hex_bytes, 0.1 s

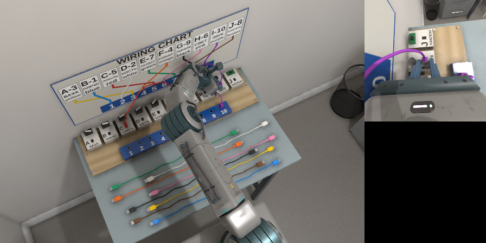R 162 1305 799, 53 79 30, 46 3 -89, 22. Base. Camera 1358, 1 90 43, 100 -1 0

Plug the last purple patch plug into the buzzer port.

8028037E17E27F4809BD1800800800
